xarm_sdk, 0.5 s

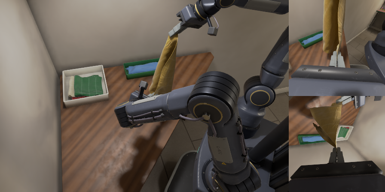R 451 -130 428, 59 14 -79, 37 82 43, 2. L 433 20 217, -5 -87 -48, -100 5 0, 2. Base. Camera 233 519 889, 28 -56 -78, -87 -49 4
right.set_servo_cartesian([450.8, -130.5, 428.3, 151.6, 25.6, 142.4])
right.set_gripper_position(14)
left.set_servo_cartesian([432.5, 20.3, 217.0, 179.7, -61.1, -92.7])
left.set_gripper_position(14)
base.move(0.0, 0.0, 0.0)

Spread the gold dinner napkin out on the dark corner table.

right.set_servo_cartesian([436.5, -134.8, 414.8, 153.7, 10.6, 130.2])
right.set_gripper_position(26)
left.set_servo_cartesian([420.2, 61.1, 245.1, 180.0, -49.8, -92.0])
left.set_gripper_position(26)
base.move(0.1, 0.0, 0.0)
